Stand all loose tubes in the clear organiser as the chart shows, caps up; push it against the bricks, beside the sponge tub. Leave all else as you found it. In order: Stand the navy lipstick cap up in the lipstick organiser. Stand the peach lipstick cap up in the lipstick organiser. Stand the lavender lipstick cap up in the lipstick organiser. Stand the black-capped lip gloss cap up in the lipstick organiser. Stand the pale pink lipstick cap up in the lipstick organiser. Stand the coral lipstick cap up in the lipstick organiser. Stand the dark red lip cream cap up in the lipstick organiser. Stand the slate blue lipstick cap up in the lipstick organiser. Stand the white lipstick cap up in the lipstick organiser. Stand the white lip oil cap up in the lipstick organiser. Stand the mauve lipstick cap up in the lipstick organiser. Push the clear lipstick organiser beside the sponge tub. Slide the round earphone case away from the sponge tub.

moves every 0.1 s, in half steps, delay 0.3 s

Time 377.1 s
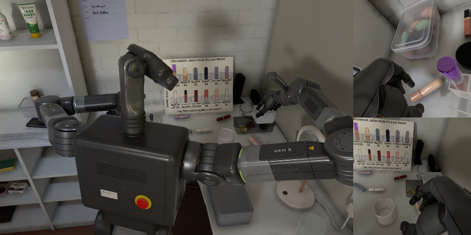C535 R574640467452587513526500597020t515522624i515571625m506544574r490540566l479539560e589597359 L427696520501600500565499424021t515478625i515428625m506457574r490460566l479461559e366646482

L516518538502500501500
L515530537
L510538528
L505540516500500500500
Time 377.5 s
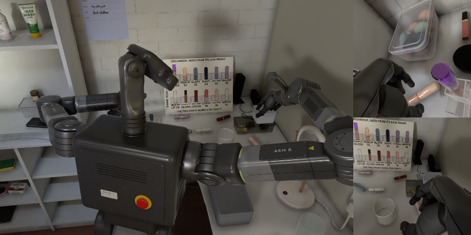C535 R574640467452587513526500597020t515522624i515571625m506544574r490540566l479539560e589597359 L428697524501600500565499424021t515478625i515428625m506457574r490460566l479461559e369648484

L503534506
L502524501
L498514499
hold
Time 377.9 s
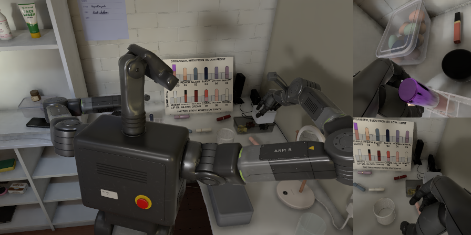C535 R574640467452587513526500597020t515522624i515571625m506544574r490540566l479539560e589597359 L430704529500600500565500424021t515478625i515428625m506457574r490460566l479461559e372651485

L498502499
hold
hold
L498500499i500501500
